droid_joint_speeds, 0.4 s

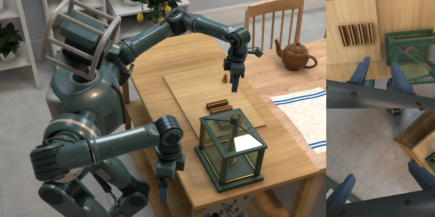R joints -13 128 31 104 -51 93 -150, 380 -330 335, 0 0 -100, 0 100 0, 110. L joints 116 37 -102 76 -71 99 50, 529 235 280, 0 0 -100, 20 -98 1, 44. Torso joints 350. Base. Camera 522 -1129 1321, -14 74 -66, 98 19 0

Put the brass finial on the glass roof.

[0.00, 0.00, 0.00, 0.00, 0.00, 0.00, 0.00, 0.00, -0.12, 0.50, -0.05, 0.14, -0.21, -0.06, -0.60, 0.60, 0.000, 0.000, 0.000, 0.000]
